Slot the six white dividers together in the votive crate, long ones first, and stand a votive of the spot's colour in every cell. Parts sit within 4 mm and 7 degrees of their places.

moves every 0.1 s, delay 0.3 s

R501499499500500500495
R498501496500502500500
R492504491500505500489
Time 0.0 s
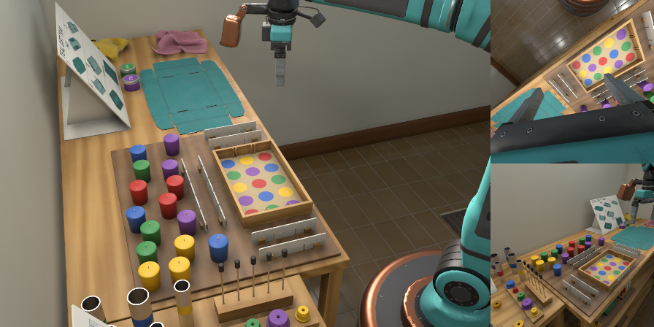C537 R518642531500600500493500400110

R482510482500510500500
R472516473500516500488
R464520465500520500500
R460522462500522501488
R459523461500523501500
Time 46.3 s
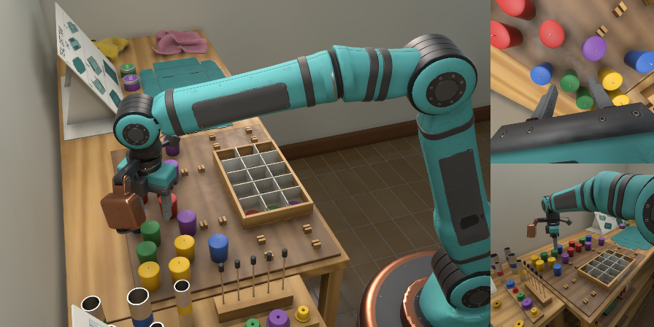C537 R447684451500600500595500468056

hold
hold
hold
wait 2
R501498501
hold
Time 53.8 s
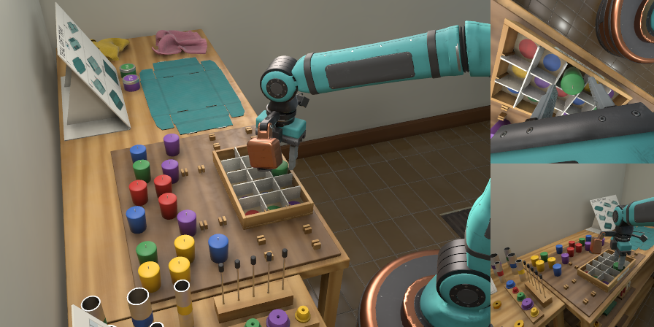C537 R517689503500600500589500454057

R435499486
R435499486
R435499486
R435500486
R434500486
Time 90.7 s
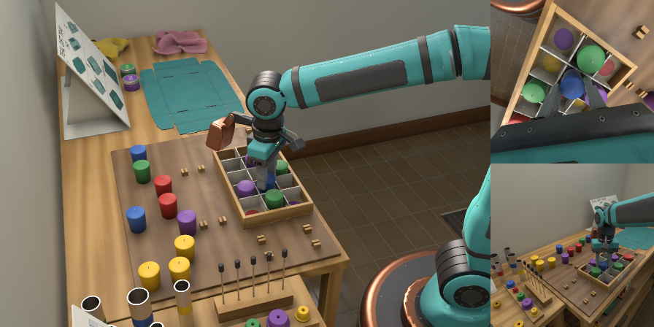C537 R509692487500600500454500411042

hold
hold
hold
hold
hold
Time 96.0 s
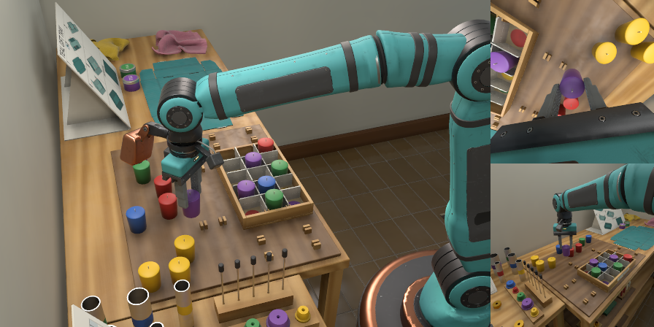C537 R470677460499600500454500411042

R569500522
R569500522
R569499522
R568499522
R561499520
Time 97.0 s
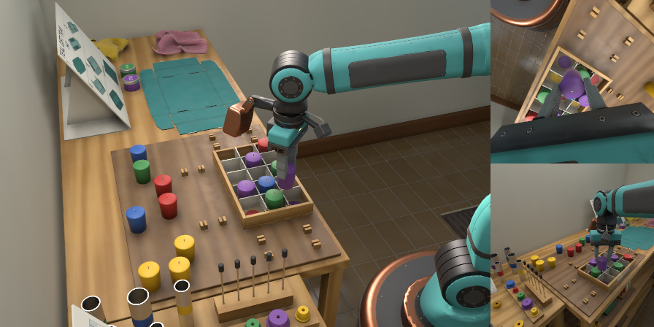C537 R523675477499600500454499411042

hold
hold
R501510500
R501523500
R500537500
R501543500
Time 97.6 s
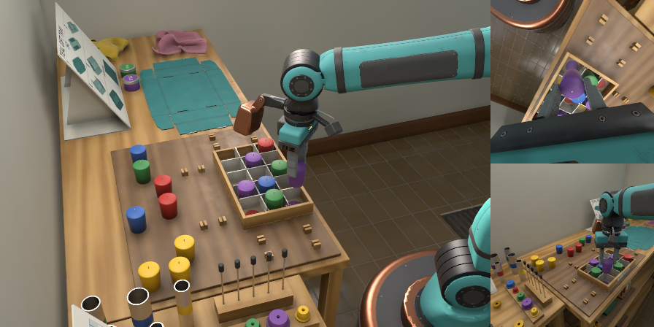C537 R526675478500600500454500411042

R501537500
R501526500500500500500
R501515499
R501508499
hold
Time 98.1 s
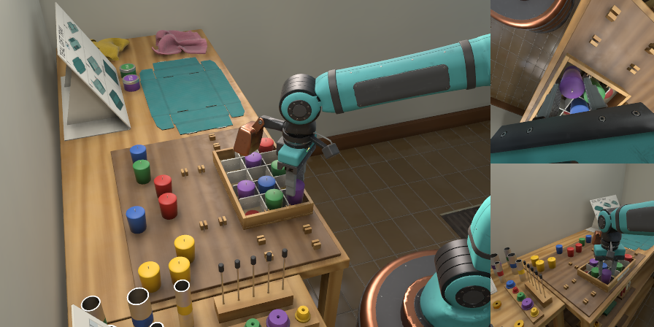C537 R525691478500600500454500411042

R501501500500500500515
hold
hold
hold
hold
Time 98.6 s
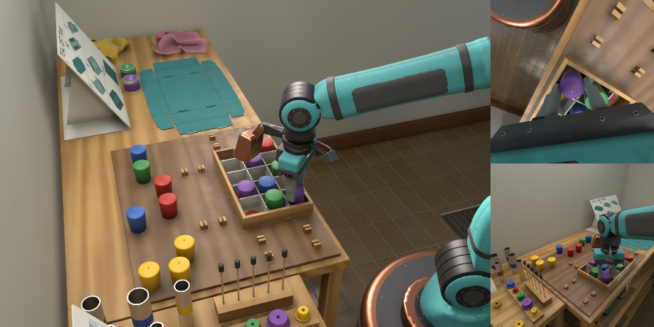C537 R525693478500600500454500411057

hold
R501489500
R499480499
R493472493
R483472484500501500500
R469479471500503500500
R457488461500504500500
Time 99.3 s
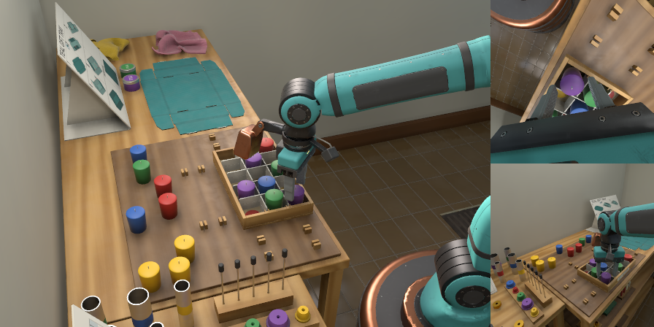C537 R525690478500600500454500411057

R450496454500504500500
R447500452500504500500
R447500451499504500500
R447500451499505501500
R447500451499505501500
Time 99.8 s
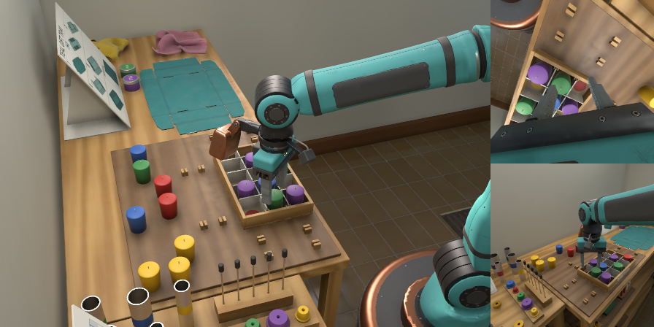C537 R510684465500600501450501413057

R447500451500504501500
R447500452500504500500
R447500452499504500500
R447500452499505500500
R449500454499504501500
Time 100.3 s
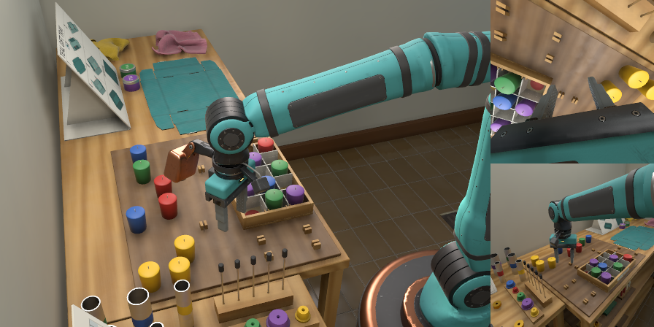C537 R488684444500600501445501416057

R458500461500503501500
R469499472500502501500
R483499484
R493498494499501500500
R499499499
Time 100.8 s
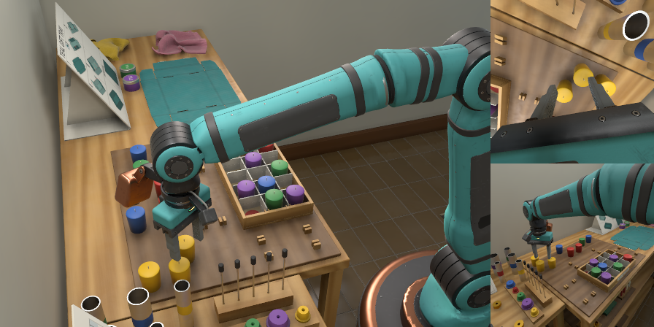C537 R466685424500600501440501420057

hold
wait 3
R501498501
R501498502
hold
hold
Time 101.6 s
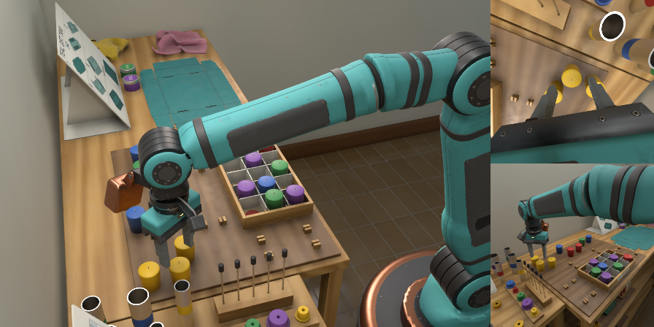C537 R464685422500600500439500420057

hold
R501507501
R501516501
R501524501
R501525501
R501519501
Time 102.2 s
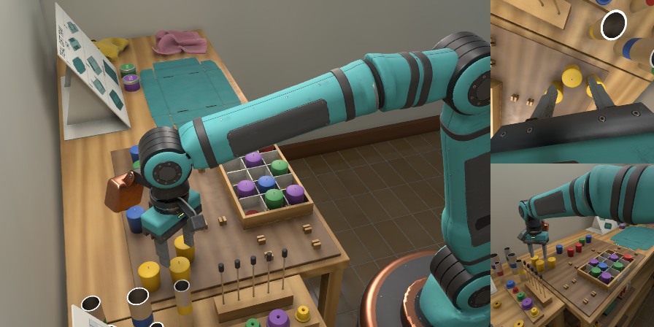C537 R464686423500600500440500420057

R501512501
R501506500
hold
hold
R501499501500500500483
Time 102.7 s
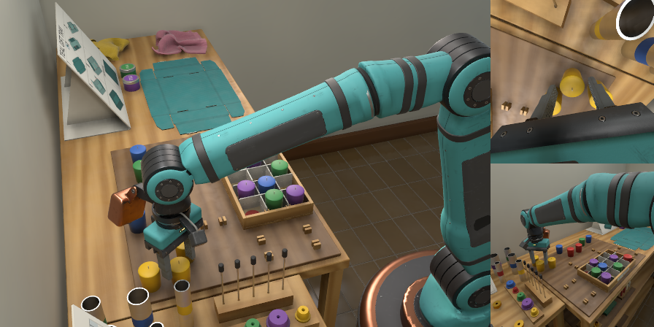C537 R464694423500600500440500420057

hold
hold
hold
R501497501
R501489501
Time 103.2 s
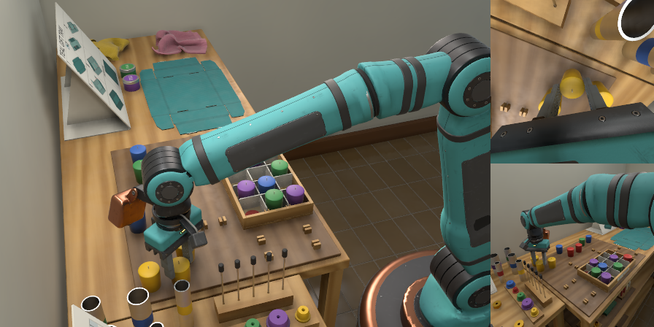C537 R464695423500600500440500420042

R502478501
R504461503
R508449508
R518450521500499501500
R530460535500497500500
R540477547500496500500
R545488552500496500500
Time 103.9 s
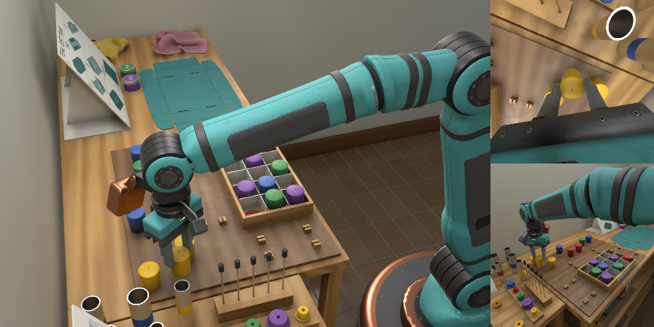C537 R464685423500600500440500420042

R547496555500496500500
R548498555500496500500
R548499555500496500500
R548499555501496500500
R548499555501496500500
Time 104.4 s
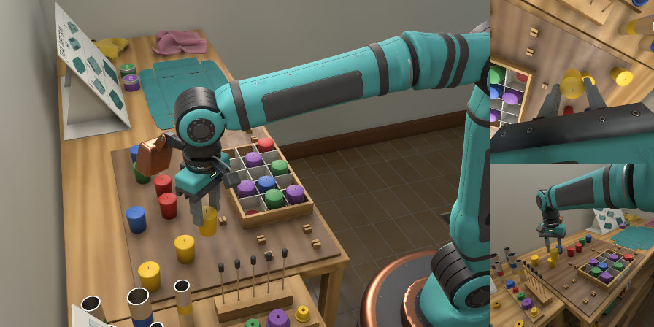C537 R479675441500600500443500418042

R548499555501496500500
R548500555500496500500
R547500555500496500500
R547500554501496499500
R545499552501496499500
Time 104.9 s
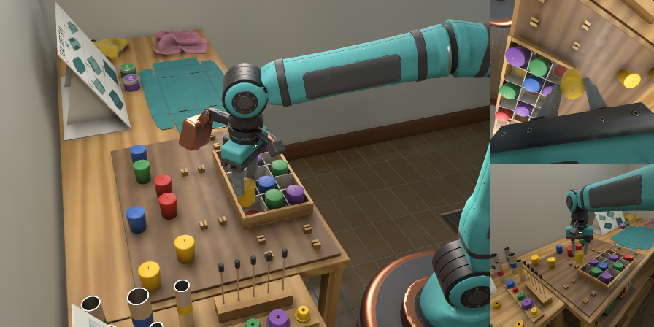C537 R499675464500600500448499414042

R538499543
R529499532501498500500
R516498519
R508499509501499500500
hold
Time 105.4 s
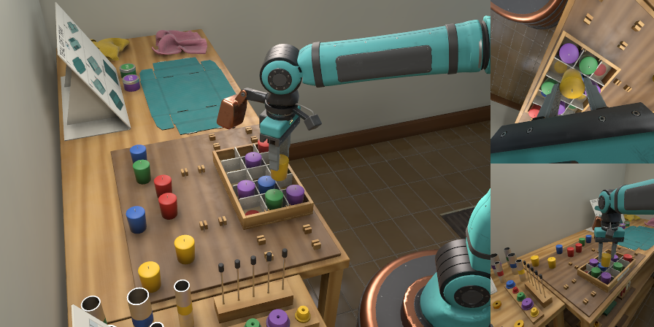C537 R519675487500600499453499412042

hold
hold
hold
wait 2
R500499499
hold
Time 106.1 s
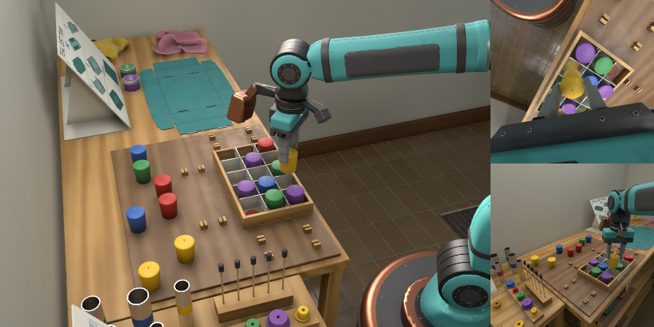C537 R522675491500600500454500411042

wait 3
R501510499
R501523500
R501537500
R501543500
R501537500
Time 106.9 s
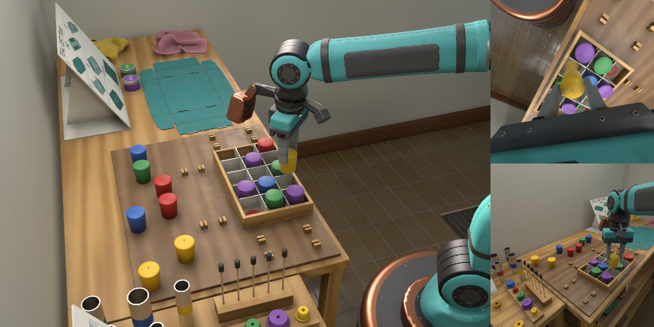C537 R521677491500600500454500411042

R501527499
R501515500
R501508499
hold
R501501500500500500515
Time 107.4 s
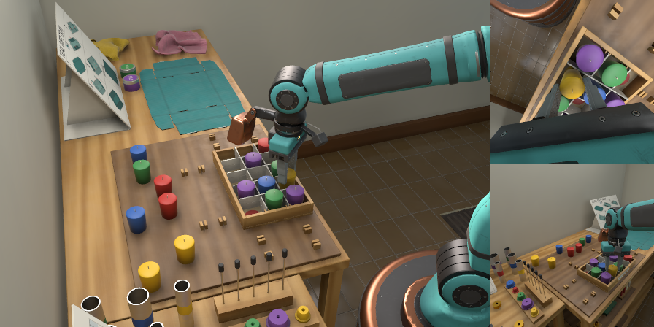C537 R521691491500600500454500411042

R501500500
hold
hold
hold
hold
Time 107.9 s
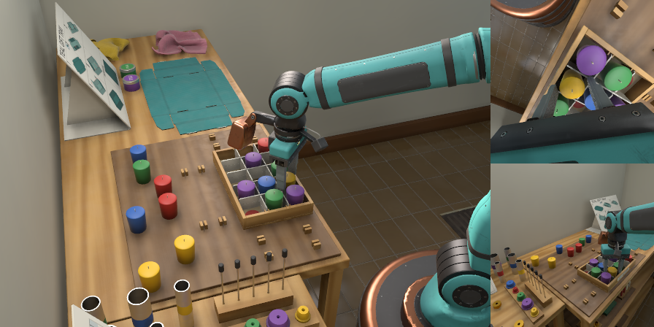C537 R521693491500600500454500411057

R501490500
R500481499
R495473494
R487472486
R473479474
R461487464
R454495457
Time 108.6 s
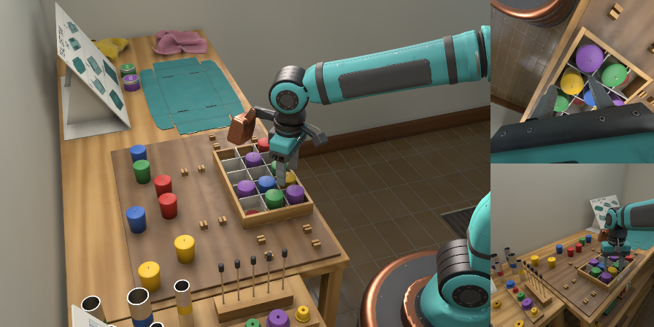C537 R521689490500600500454500411057

R451499454
R450499453
R450500453
R450500453
R450501453
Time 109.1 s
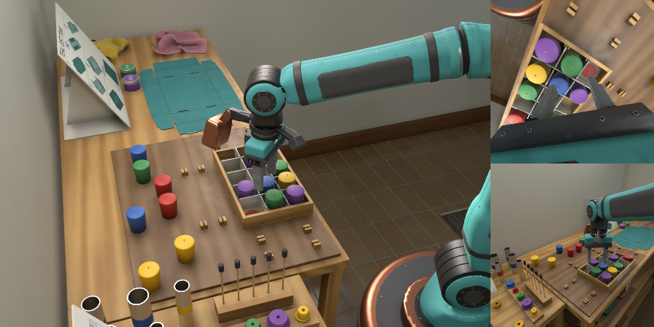C537 R506684476500600501454501411057

R450500453
R450500454
R451500455
R453500456
R462500464
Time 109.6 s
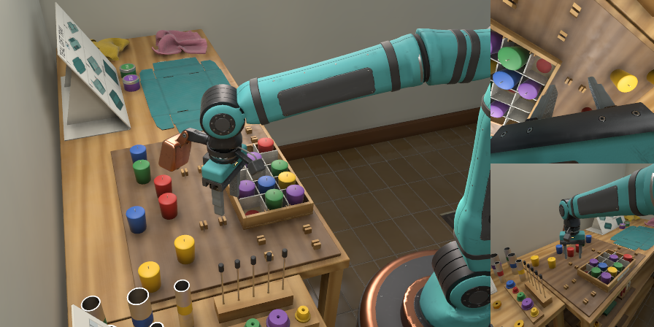C537 R485684457500600501454501411057

R472499473
R485499486
hold
hold
R501498500
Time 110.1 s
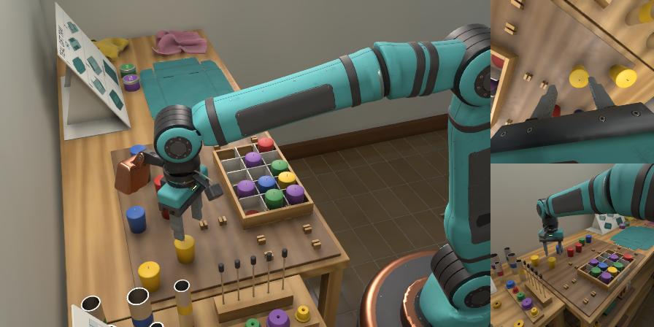C537 R466684440500600501454501411057

hold
hold
R501507500
R501516500
R501524500
R501525500
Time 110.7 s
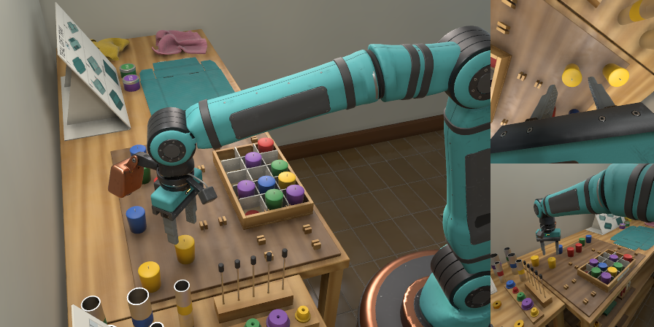C537 R465684438500600500454500411057

R501520500
R501513500
R501506501
hold
R501499501
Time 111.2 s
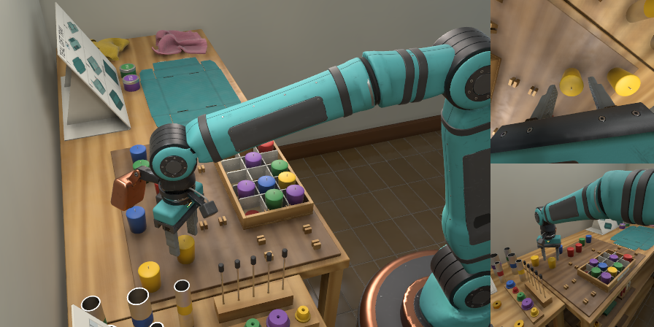C537 R465693438500600500454500411057

R501499500500500500482
hold
hold
hold
R501497501
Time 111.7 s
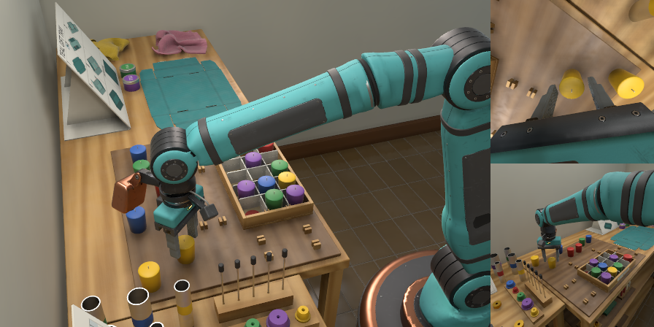C537 R465695438500600500454500411042

R501489501
R501478501
R503462504
R506451509
R513451523
R520460538
R526476552
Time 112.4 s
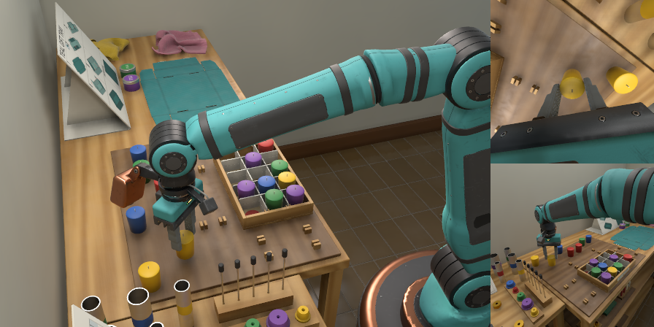C537 R465689438500600500454500411042

R530488560
R532496563
R533499564
R532499564
R532499564
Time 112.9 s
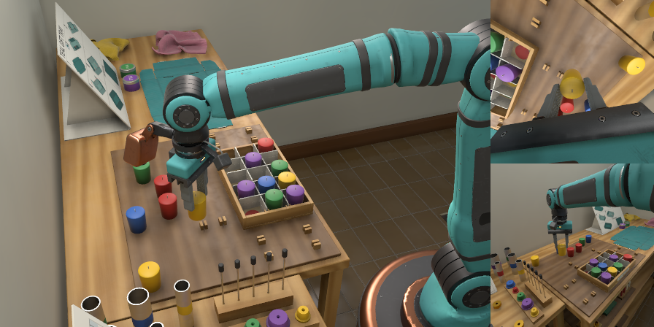C537 R474675456500600500454500411042

R532500563
R531499560
R526500550
R519499537
R511499521
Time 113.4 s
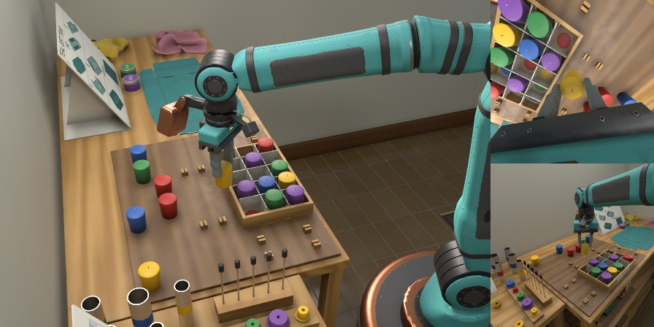C537 R485675480500600500454500411042

hold
R502499503
hold
hold
R501511500
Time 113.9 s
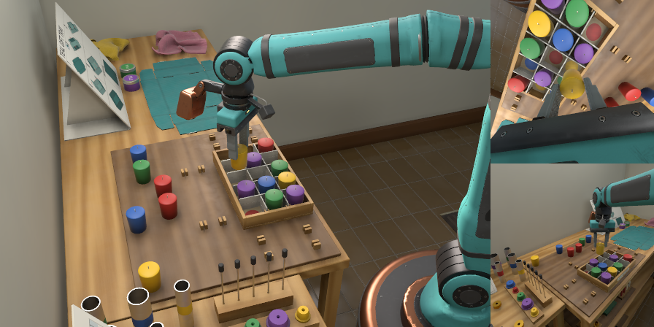C537 R493675495500600500454500411042

R501523500
R501538500
R501543499
R501537499
R501526499
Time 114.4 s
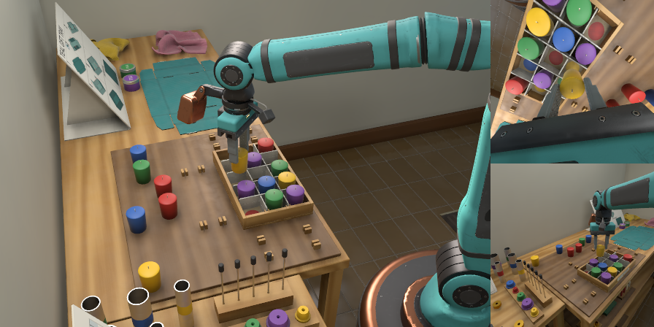C537 R493680495500600500454500411042

R501514500
R501508500
R501503500
R501500500500500501515
hold
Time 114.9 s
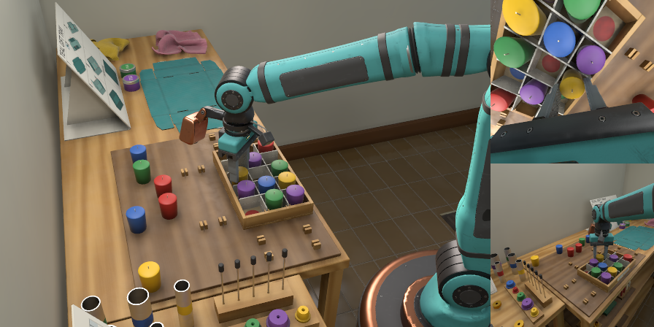C537 R493693495500600500454500411042

hold
R501499499
hold
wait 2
R501489500
R499480499
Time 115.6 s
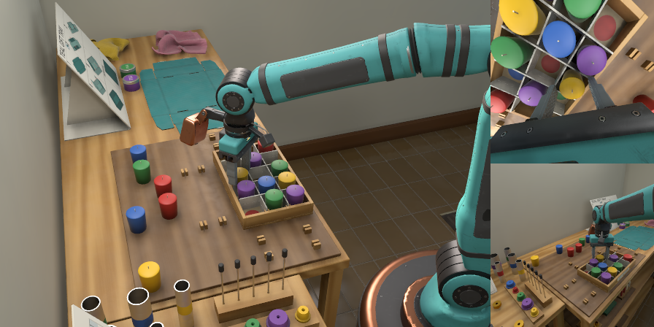C537 R493693495500600500454500411057

R491472495
R480472489
R463480480
R449489472
R440497467
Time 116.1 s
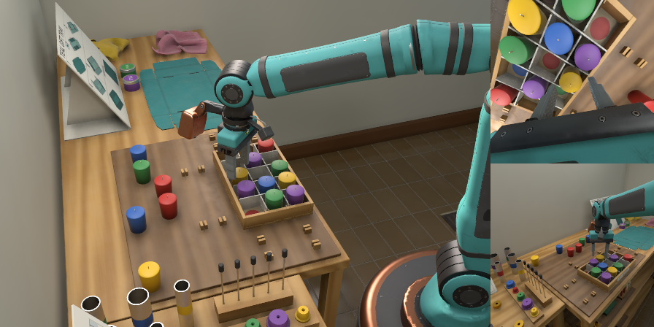C537 R491687494499600500454500411057

R437500465
R437500465
R440500466
R450500472
R463500480
